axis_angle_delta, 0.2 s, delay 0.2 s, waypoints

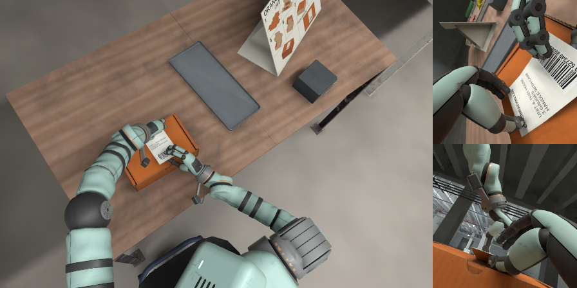R 451 -145 110, 78 52 -35, 46 -10 88, 20, tips 12 19 104, 17 52 105, 3 52 105. L 547 -145 97, 24 0 -97, -17 98 -4, 41, tips 13 -12 104, 18 -65 105, 3 -66 105. Base. Camera 144 21 1179, 23 -28 -93, -55 -83 12

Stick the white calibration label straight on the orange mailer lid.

right position: -2.2 0.1 0.0; rotation: 0.01 1.00 -0.01 0.3; gripper: 1.9; thumb: 0.1 0.2 0.1; index: 0.0 0.0 0.0; middle: 0.0 0.1 0.1
left position: -0.1 -0.1 -0.4; rotation: -0.97 0.14 -0.20 0.6; gripper: 3.6; thumb: 0.4 -0.4 0.0; index: 0.0 0.0 0.0; middle: 0.0 0.0 0.0
base: 0.0 0.1 0.0
